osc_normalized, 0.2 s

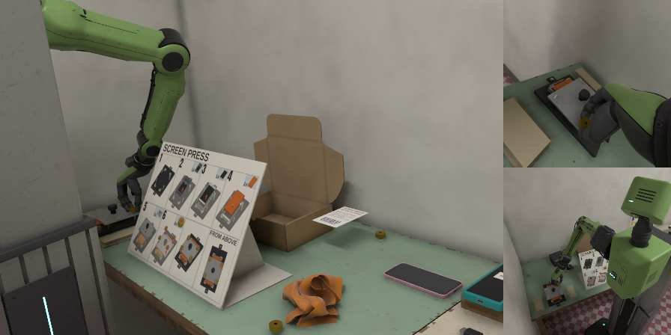R 216 -464 53, -2 1 -100, 99 10 -2, 17, tips 15 30 124, 24 61 125, 6 62 125, -10 41 58. Base. Camera -1056 348 528, 67 -70 -26, -74 -67 -10

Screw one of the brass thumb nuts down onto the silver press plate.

[0.003, 0.002, -0.004, -0.005, 0.091, -0.547, 0.96, -0.003, -0.014, 0.008, 0.002, 0.011, 0.008, -0.001, 0.015, 0.009, 0.000, 0.004, -0.007, 0.000, 0.000, 0.000]
